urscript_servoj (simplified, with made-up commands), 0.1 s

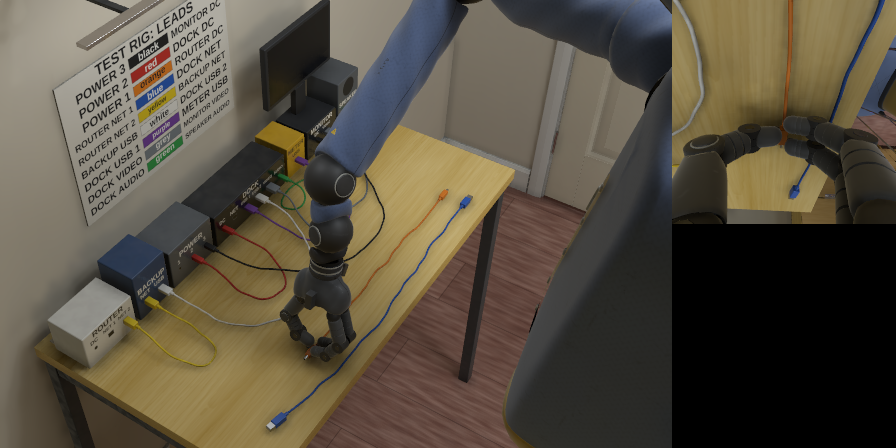R joints 81 30 -126 106 -39 -14 -23, 603 -71 16, -1 23 -97, -100 -2 0, 2, tips 0 -14 159, 15 9 160, -15 12 161. Torso joints 922. Base. Camera -13 810 1370, 39 -61 -69, -84 -55 0
servoj([1.4073, 0.5246, -2.2022, 1.8448, -0.6826, -0.2359, -0.3949])
rq_move(252)
set_thumb([0.000, -0.014, 0.159])
set_index([0.015, 0.009, 0.160])
set_middle([-0.015, 0.012, 0.161])
set_torso([0.922])
set_base([0.000, 0.000, 0.0000])

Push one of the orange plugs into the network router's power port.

servoj([1.4237, 0.5319, -2.1943, 1.8645, -0.6992, -0.2330, -0.3820])
rq_move(255)
set_thumb([0.000, -0.009, 0.156])
set_index([0.015, 0.005, 0.158])
set_middle([-0.015, 0.006, 0.158])
set_base([0.000, 0.000, 0.0003])
